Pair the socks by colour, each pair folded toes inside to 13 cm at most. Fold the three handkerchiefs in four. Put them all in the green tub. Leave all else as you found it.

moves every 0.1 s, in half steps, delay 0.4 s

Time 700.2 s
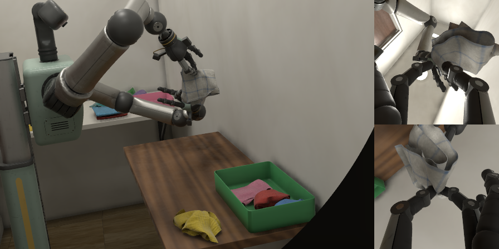C516 R497581705549579537508453588000t500491644i523578645m500509646r477577645e452529606 L488604721485445418598500482011t500517645i523399630m500488647r477397629e416626802

Lt500496501m500506500
Lt500496501m500506500
Lt500495500
Lt500493499
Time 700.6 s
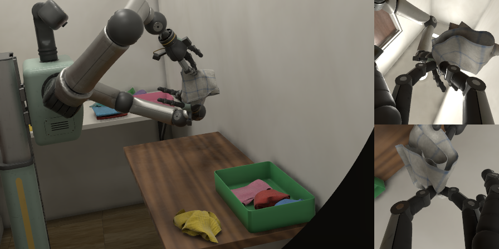C516 R497581705549579537508453588000t500491644i523578645m500509646r477577645e452529606 L488604721485445418598500482001t500512645i523399630m500494647r477397629e416626802

Lt500495498i500499499m500507497
Lt500492496i500501500m500513494r500503502
Lt500489495i500504503m500518492r500506505
Lt500488495i500506505m500518491r500506505
Li500505504r500506505
Li500504503r500506505
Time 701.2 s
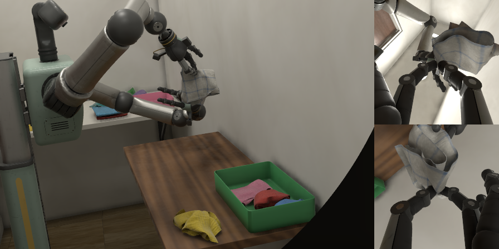C516 R497581705549579537508453588000t500491644i523578645m500509646r477577645e452529606 L488604721485445418598500482000t500511646i523399631m500495649r477398629e416626802

Li500504502r500507505
Li500503502r500507504
Li500502501r500507504
Li500505503r500507504
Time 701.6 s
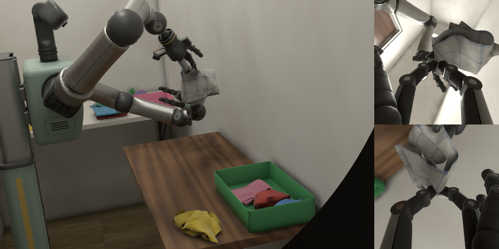C516 R497581705549579537508453588000t500491644i523578645m500509646r477577645e452529606 L488604721485445418598500482000t500511646i523407637m500495648r477405635e416626802

Lr500507504
Li500504502r500507504
Li500503502
R498496499500498500500t500505498i500507497m500491496r500507497 L498498499504500499500i500503501r500504501
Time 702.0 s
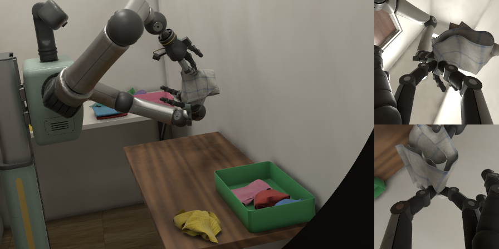C516 R497581705549579537508453588000t500491644i523578645m500509646r477577645e452529606 L488604721485445418598500482000t500511646i523411640m500495648r477413640e416626802

R498496499500496500500t500499500i500516491m500497499r500516492 L498496499511498497500
R498494499501494498500t500495501i500515491m500503500r500520488 L498496501516496496500r500501500
R498494499499492498500t500496501i500513491m500502500r500515490 L497496503520496495500i500503501
R497496497499492498500t500493500i500512491m500506500r500511491 L496494501522498495500i500504502
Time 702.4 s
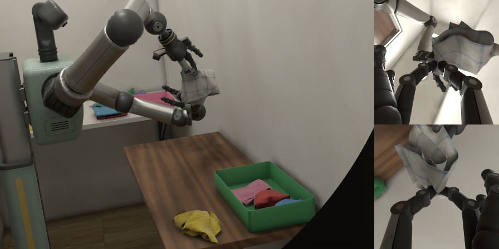C516 R497581705549579537508453588000t500491644i523578645m500509646r477578645e452529605 L488604721485445418598500482000t500511646i523416643m500495648r477420645e416625803

R499496498499492498500t500498500m500502500 L498492501524496496500
R499496496498492499500t500496500m500504500 L498492501526496494500
R500498494498488499500t500498500i500502498m500502500 L497492503527496492500
R501500488497484495500t500495500m500505500 L497492503529496493500
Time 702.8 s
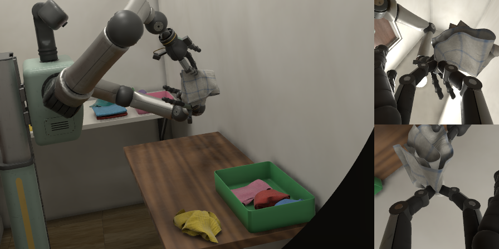C516 R497580704548579539503454589006t500488645i523595635m500511646r477598633e452530604 L488604721485456411599499484000t500511646i523420644m500495648r477422645e417615810

R505500481498478493500t500498500i500501499m500502500 L497490503531494493500
R509502467498474491500t500495500m500504500 L497486503531492493500
R515506452499472489500t500498500m500502500 L497486505527490491500
R520510439499470489500t500495500m500504500e481550437 L495482511524490488500
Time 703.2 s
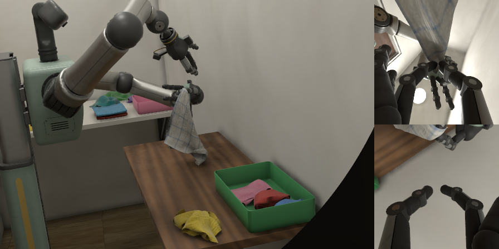C516 R497580703545578542494456589014t500483645i523602630m500515646r477603629e452532601 L488603722486477404599497487000t500511646i523422645m500495648r477422645e417600816

R523512434498468491500t500498500m500502500e477552438 L494478517522488487500e479422517
R523514436498468491500t500496500m500503500e479552445 L493470525522486487500
R519516443499468489500t500498500e482548456 L492466529522486487500
R515518458499468487500t500497500m500503500 L491462533520486487500
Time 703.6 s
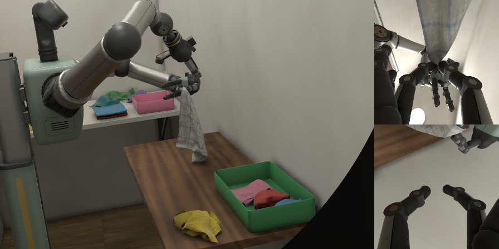C516 R500581696542576549475458587021t500480645i523603629m500518646r477603629e449541589 L488601723492495400599494492000t500511646i523422645m500495649r477422645e415582822

R510518476499466487500m500502500 L491462535521486485500
R505520489502466486500t500499500 L490462537522486485500
R501524496504466485500 L491466535522484485500
R500530500506468485500 L493470527522484487500
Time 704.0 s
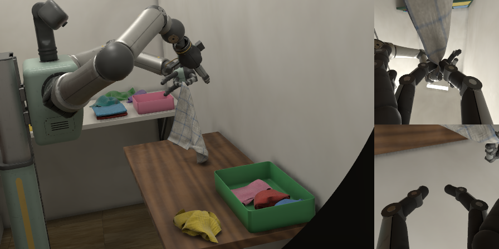C516 R505584683534574557452461579027t500477645i523603629m500522646r477603629e444552578 L487595728502511401599484500000t500511646i523422645m500495649r477422645e406566826

R500532500508468486500 L494476521520486489500e464466505
R502536501508466486500 L495482519517490490500e470478505
R502540501508466486500 L495484517515492491500e477482502
R501542504508468486500 L496486515514492495500e482482499
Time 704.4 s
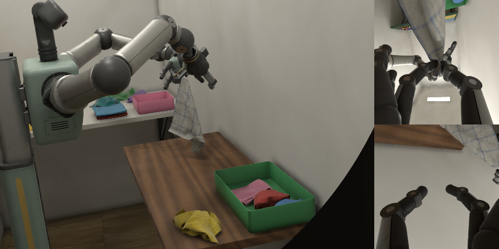C516 R506589681526570566430466563030t500475645i523603629m500523647r477603629e443559574 L486589736516526405596473509000t500511646i523422645m500495649r477422645e395553829

R499546504508468486500 L496486515512492495500
R497546503506468485500 L496486514512494495500
R498548506506470485500 L495486513512494495500
R498550508507472487500e517502513 L495488511512494495500e487492503
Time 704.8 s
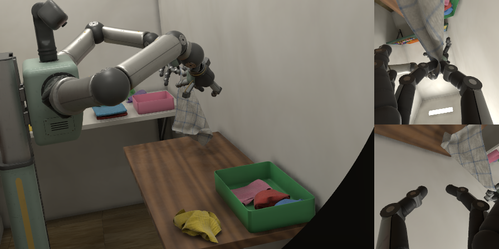C516 R506597681515564576414471541030t500475645i523603629m500523647r477603629e442565573 L486585740525536410593465512000t500511646i523422645m500495649r477422645e389548830

R497552510507470487500 L495490511512492495500e489498503
R497550512505472487500 L497490510510494494500
R495550511505474489500 L497492510510494494500
R495548513505474489500 L496492507510494494500
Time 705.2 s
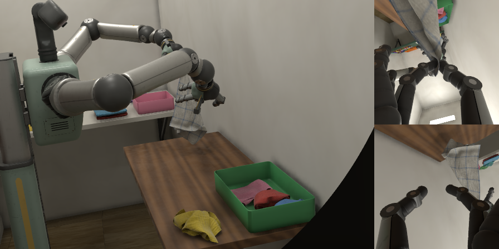C516 R506608683503559581404479519030t500475645i523603629m500523647r477603629e445567574 L486583743531542415591460513000t500511646i523422645m500495649r477422645e385545830

R495548513505476489500 L497492505509494496500
R496546514505478489500 L497496505509494496500
R496544514504480491500 L497496503509496496500
R495540513504482491500 L495496503507496498500
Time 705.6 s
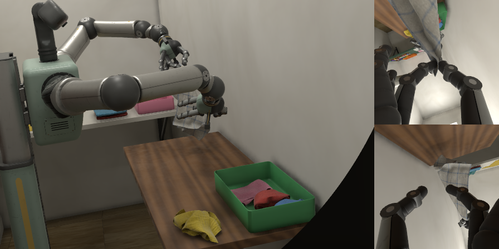C516 R505619685490555583401487497030t500475645i523603629m500523647r477603629e450568578 L486581745537547420588456514000t500511646i523422645m500495649r477422645e382543830

R495536513503484490500 L497496503505496497500
R495532511502486492500 L497498503505496497500
R495526511503488495500 L496498501505498497500
R496514507501492498500
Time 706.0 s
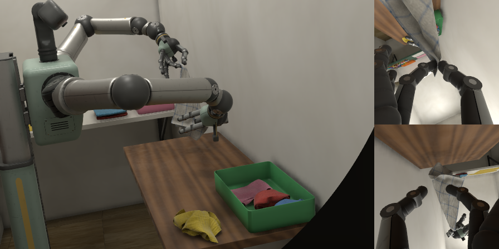C516 R505629688481553582402495480030t500475645i523603629m500523647r477603629e456570583 L486581746541551425587452515000t500511646i523422645m500495649r477422645e381541829

hold
L498498499
hold
hold
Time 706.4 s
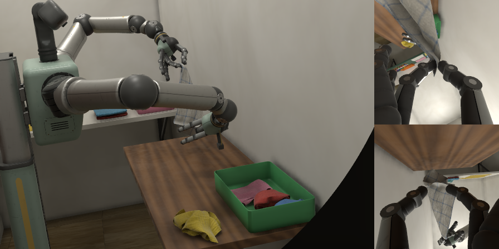C516 R504636690475553581404500470030t500475645i523603629m500523647r477603629e459571587 L485580747544553427585450515000t500511646i523422645m500495649r477422645e380540829

hold
hold
hold
hold
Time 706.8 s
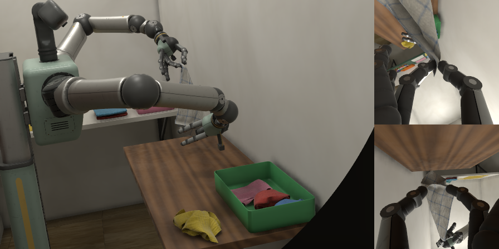C516 R504636691474553581405500470030t500475645i523603629m500523647r477603629e460571587 L486580747544553427585450515000t500511646i523422645m500495649r477422645e380540829

hold
hold
hold
hold
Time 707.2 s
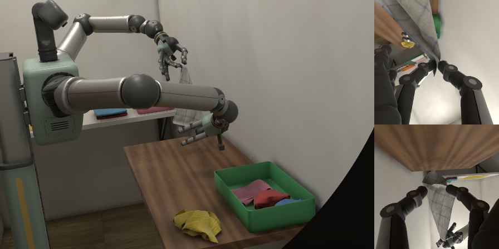C516 R504636691474553581405500470030t500475645i523603629m500523647r477603629e460571587 L486580747544553427585450515000t500511646i523422645m500495649r477422645e380540829

hold
hold
hold
hold
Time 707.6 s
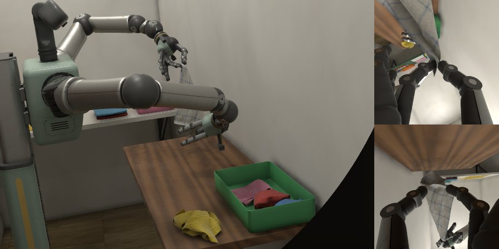C516 R504636691474553581405500470030t500475645i523603629m500523647r477603629e460571587 L486580747544553427585450515000t500511646i523422645m500495649r477422645e380540829

hold
hold
hold
R499498502
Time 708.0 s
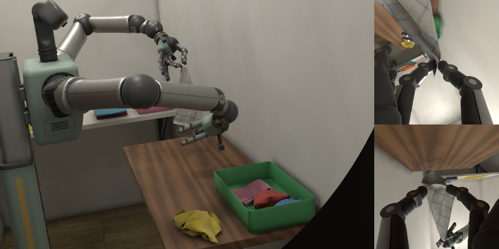C516 R504636691474553581405500470030t500475645i523603629m500523647r477603629e460571587 L486580747544553427585450515000t500511646i523422645m500495649r477422645e380540829

hold
hold
hold
hold
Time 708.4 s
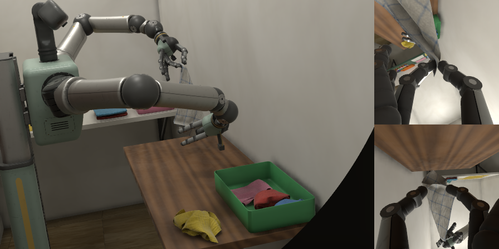C516 R504636691474553581405500470030t500475645i523603629m500523647r477603629e460571587 L486580747544553427585450515000t500511646i523422645m500495649r477422645e380540829

hold
hold
hold
hold
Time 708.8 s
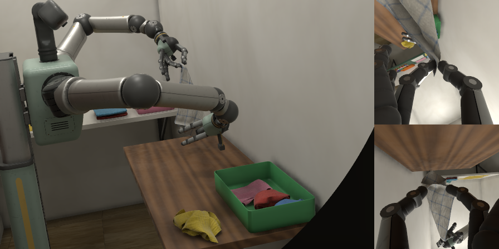C516 R504636691474553581405500470030t500475645i523603629m500523647r477603629e460571587 L486580747544553427585450515000t500511646i523422645m500495649r477422645e380540829

hold
hold
hold
R496498501502502499500 L496498499500492500500
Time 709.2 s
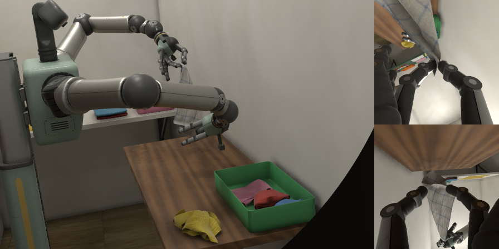C516 R504636691474553581405500470030t500475645i523603629m500523647r477603629e460571587 L486580747544553427585450515000t500511646i523422645m500495649r477422645e380540829

R493496504502504499500 L496498499500486500500
R490496506502504501500 L496498499501480498500e492510508
R490494506502506501500 L496498501501476498500
R490496508502506501500 L496500501500474500500
R487496509502506501500 L496498499500472500500
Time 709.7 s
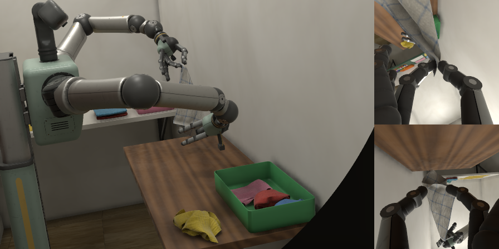C516 R504636691475552582404500471030t500475645i523603629m500523647r477603629e459571586 L486580746546553429585450518000t500511646i523422645m500495649r477422645e379540829

R488496507502508501500 L497498497500468500500
R488494507502508501500 L497498497500466500500
R487492509502508501500 L497498497500466500500
R487494511502508501500 L497498497500464500500
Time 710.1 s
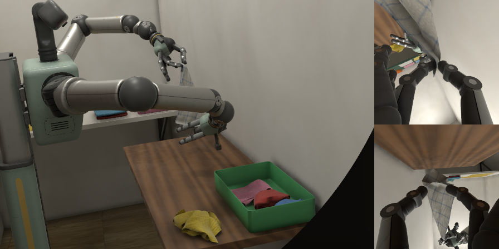C516 R502635693478551583403500474030t500475645i523603629m500523647r477603629e457573584 L486580747558553438580450533000t500510646i523422645m500495649r477422645e376540830

R489494512502508501500e495498495 L497500497501464502500
R487494511502508501500 L497498495502464501500
R487494511502508501500t500501500m500499500 L497498497500464500500e520448456
R487496509502508499500 L497498497500466500500
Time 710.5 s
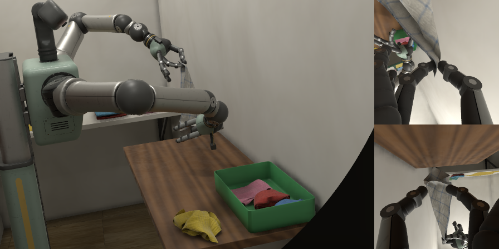C516 R500634695483550585402500480030t500475645i523603629m500523647r477603629e455574582 L486580747572553455569450552000t500510646i523422645m500495649r477422645e376536828

R487494509502508499500 L497498497500468500500
R490494508502508501500 L499500498500470500500
R490496508502506501500 L499498498500472500500
R490496508502506501500 L499498498500474500500
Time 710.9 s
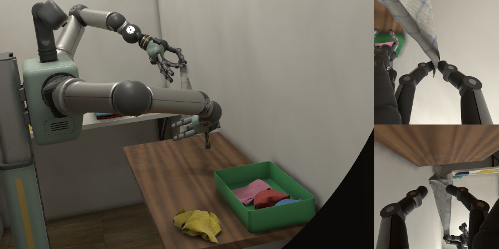C516 R498633697488549587401500486029t500476645i523603629m500523647r477603629e453574580 L486580746581553475553450568000t500510646i523422645m500495649r477422645e379525819

R492496508 L496500499500478500500
R492496506502504501500 L496500499500484500500
L498498501500492500500
hold
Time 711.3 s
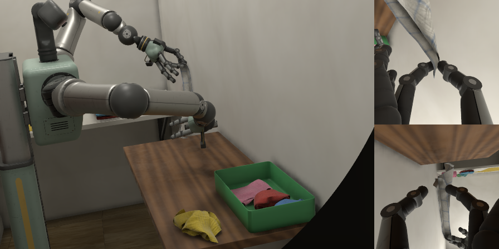C516 R496632699493547588400500492028t500476645i523603629m500522646r477603629e452575578 L486580746584553493538450578000t500510646i523422645m500494649r477422645e385516807

hold
hold
R498498501
hold
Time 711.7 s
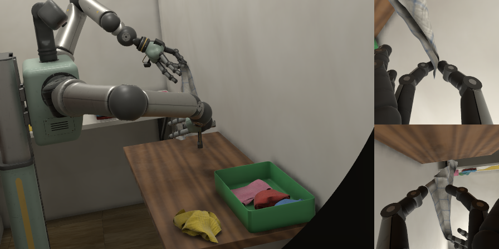C516 R495632700495546588400500494028t500476645i523603629m500522646r477603629e451575578 L486580746585553502530450581000t500510646i523422645m500495649r477422645e386513802

hold
hold
hold
hold
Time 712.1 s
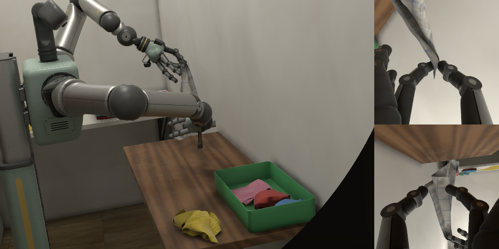C516 R495632700495546588400500494028t500476645i523603629m500522646r477603629e452575578 L486580746585553502530450581000t500510646i523422645m500495649r477422645e386513802

hold
hold
hold
hold
